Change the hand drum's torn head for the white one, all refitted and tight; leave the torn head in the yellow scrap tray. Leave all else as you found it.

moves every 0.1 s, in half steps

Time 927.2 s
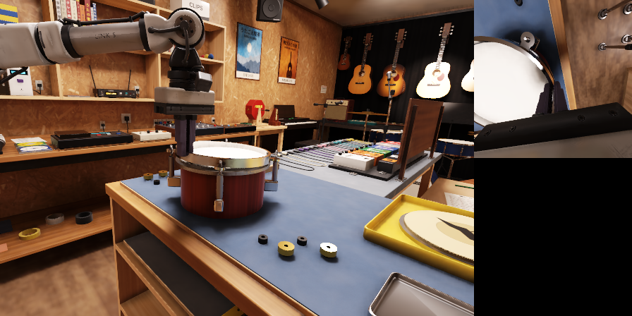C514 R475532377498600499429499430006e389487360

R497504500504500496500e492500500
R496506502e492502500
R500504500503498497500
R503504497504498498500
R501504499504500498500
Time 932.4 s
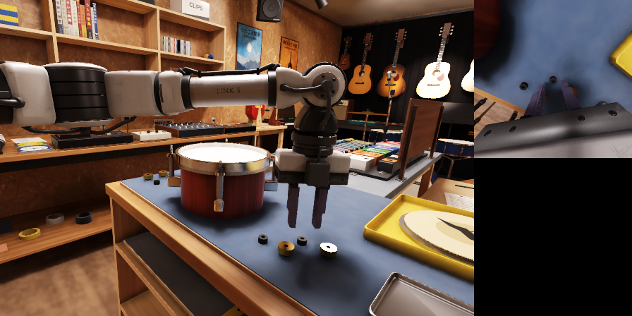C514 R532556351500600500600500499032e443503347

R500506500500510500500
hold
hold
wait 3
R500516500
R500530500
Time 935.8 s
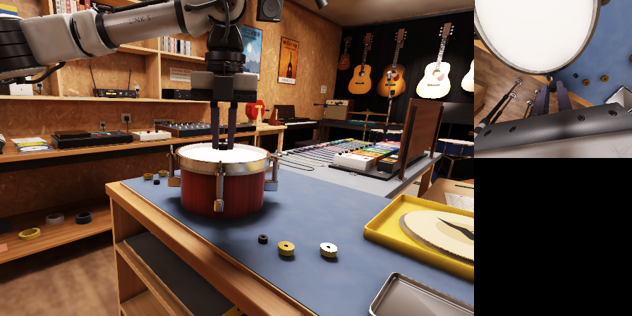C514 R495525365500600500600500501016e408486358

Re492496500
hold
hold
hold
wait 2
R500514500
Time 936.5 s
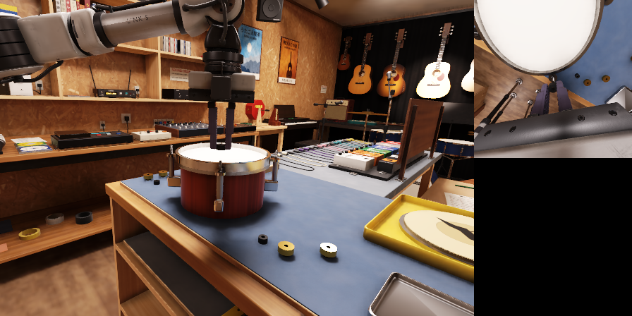C514 R494525365500600500600500501016e407486358

R501526499
R501526499
R500518500
R500514500
R500514500
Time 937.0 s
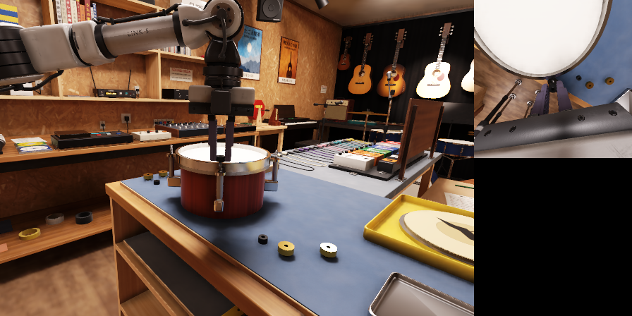C514 R494531365500600500600500501016e406489359

hold
hold
R500500500
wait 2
R500508500
R500516500
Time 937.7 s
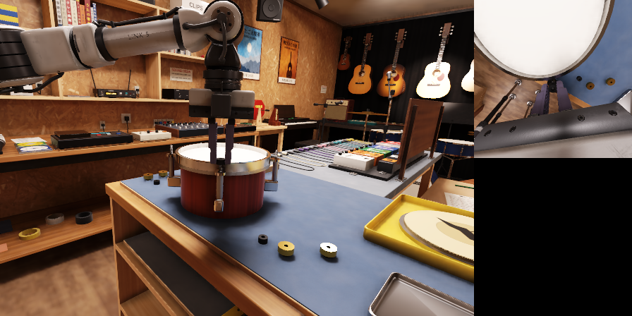C514 R494532365500600500600500501016e406490359

R500518500
R500516500500500500512
R500510500
hold
hold
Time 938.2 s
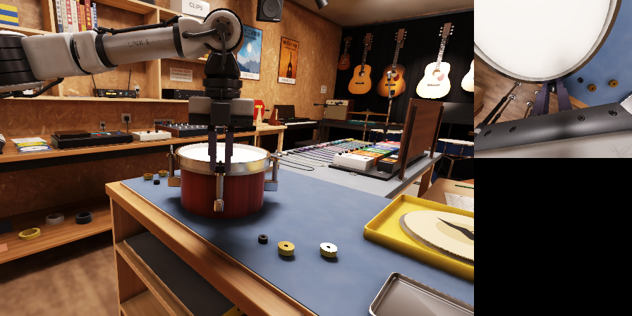C514 R494535365500600500600500501016e406492360

hold
hold
hold
hold
R500492500
R500482500
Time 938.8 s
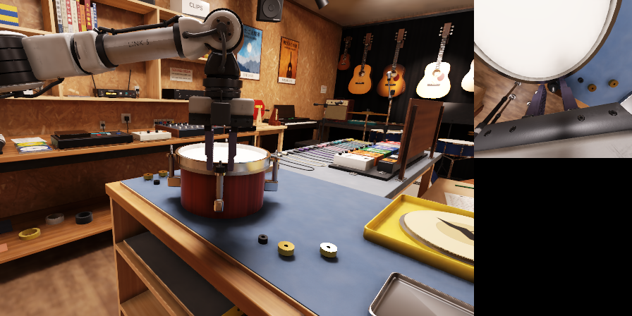C514 R494535365500600500600500501028e406492360

R500478500
R501478499500498500500
R510474495500482500500e513480495
R522470491500462500504e522470491
R536474484500440500500
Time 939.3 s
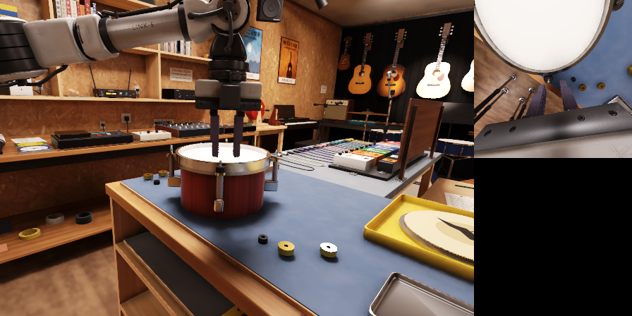C514 R498527364500600500598500521028e409487358

R546482477500422500506
R553490475500412500500e552484485
R557494473500410500500e553480481
R557498471500410500500e554486479
R555500472500410500504e554494479
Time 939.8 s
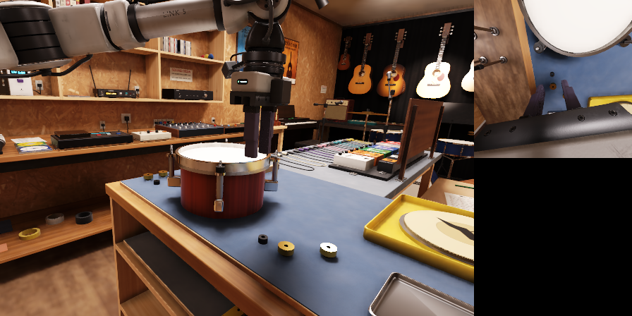C514 R511525357500600500558500581034e422483354

R557498473500410500500e556490475
R557500473500410500500e555488472
R554504474500410500500e553492472
R553508475499410499503e548498474
R549514477499410499500e544502475
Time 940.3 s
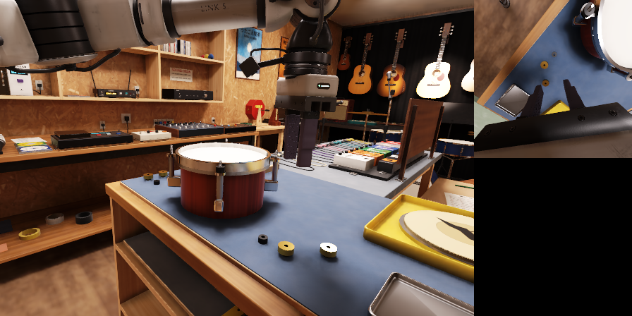C514 R527526350500600500469500595041e437481346

R543518480500410500500e540506477
R537526483500410500500e534508480
R533532484500410500500e530508482
R528540487500410500500
R524546489500410500500
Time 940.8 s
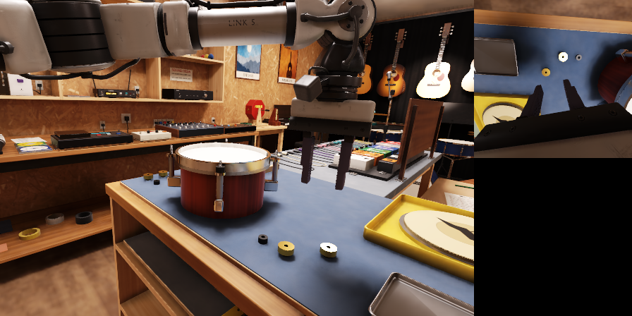C514 R536534345499600500412500548041e446483341

R519554491499410499500
R515558492499410499500e510520498
R511562494500412500500e507520498
R511558494500414500500e508520497
R510548495500428500500e508518497
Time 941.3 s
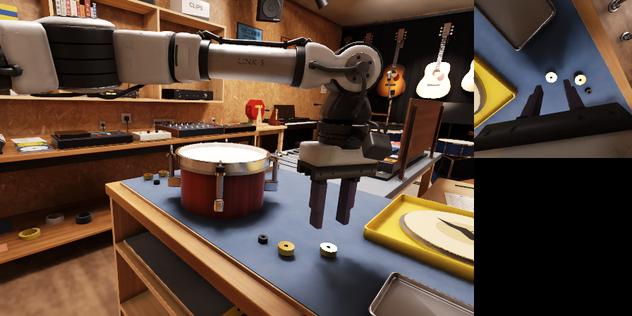C514 R540551343500600500408500461041e450489340

R507536498500446500500e508514497
R504518498500470500500
R500506500
hold
hold
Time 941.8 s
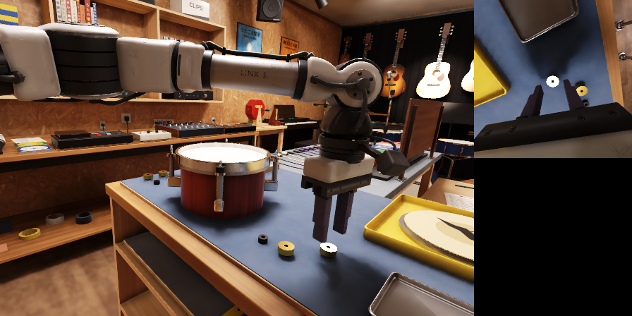C514 R541554343500600500417500444041e451491339

hold
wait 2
R501516499
R503532500
R501536501
R500530500500500500460
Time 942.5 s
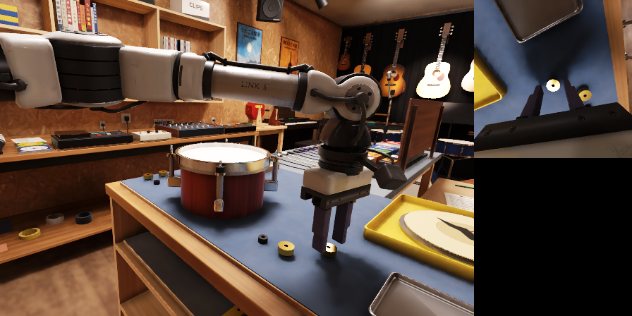C514 R541560343500600500417500444041e451494340

R500516500
R500506500
hold
hold
hold
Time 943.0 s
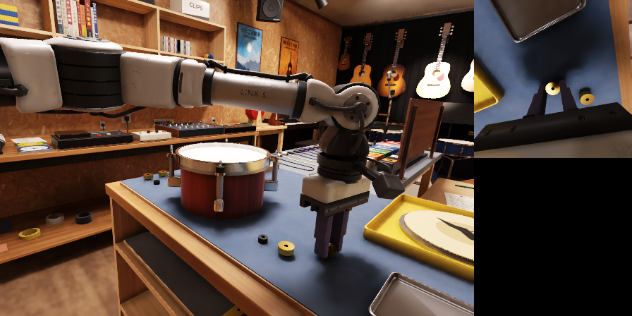C514 R541562343500600500417500444026e451496340

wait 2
R500490500
R500478500
R497462500499496499500
R494448503499492499500e493468502
R490426505500488500500e487452499
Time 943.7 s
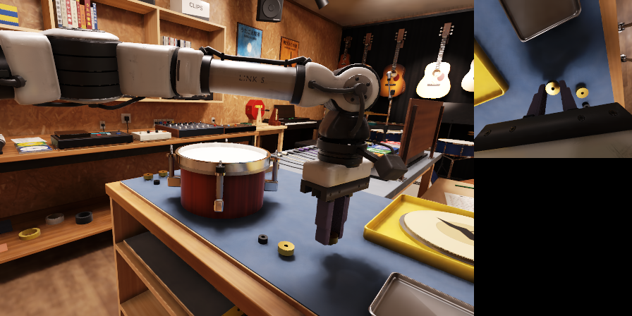C514 R541554343500600499419500442026e450492340

R486410506501484501500
R481402509500482500500
R474404511500480500500
R458414519500478500500
R443428527499476501500e447454519
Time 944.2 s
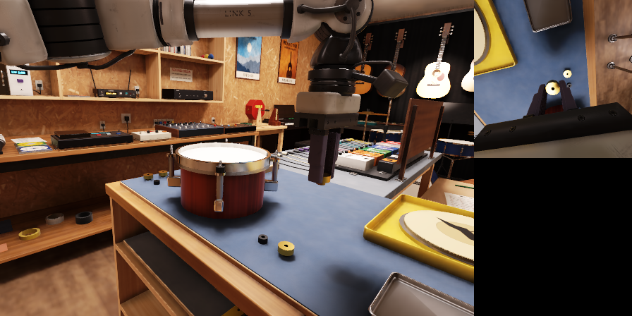C514 R534529346501600500430501428026e444479342

R427452536499476501500e430460529
R416474542499476501500e417472535
R409490544499478501500e411480535
R409496544499480501500e409484531
R410500542500482500500e412488525
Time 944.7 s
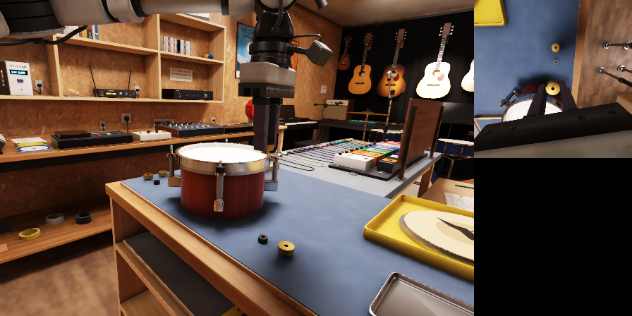C514 R511522357501600500447500415026e421471350

R416500542500482500500e417490519
R429500536499484501500e434494513
R447500525499488501500e452496508
R472502513
R490500505
